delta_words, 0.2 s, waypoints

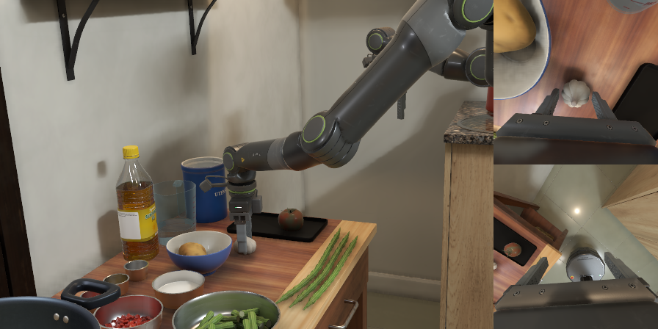R 355 331 1645, 0 100 0, 94 0 35, 110. L -35 563 1370, 0 100 0, 16 0 99, 64. Camera 1351, -1 26 97, 100 5 0

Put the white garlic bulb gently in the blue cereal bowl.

R right 0 tipaway 0 L right 1 down 5 tipaway 0 close 3
